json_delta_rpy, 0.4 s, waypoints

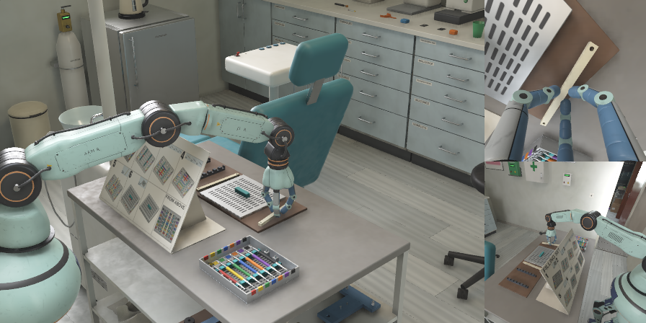R 651 -228 31, 0 0 -100, 17 -99 0, 15, tips 0 -17 146, 12 7 145, -13 8 145. Base. Camera -466 -1467 1015, 56 70 -44, 77 -63 -3

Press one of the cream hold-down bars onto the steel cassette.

{"arm": {"position": {"x": -0.8, "y": 0.3, "z": 14.2}, "grip": 0.00, "thumb": {"thumb_x": 0.0, "thumb_y": 4.1, "thumb_z": -1.1}, "index": {"index_x": -1.3, "index_y": -2.0, "index_z": -0.8}, "middle": {"middle_x": 1.0, "middle_y": -3.0, "middle_z": -1.0}}, "base": {"forward": -0.1, "left": 0.2, "turn_left": 0.0}}
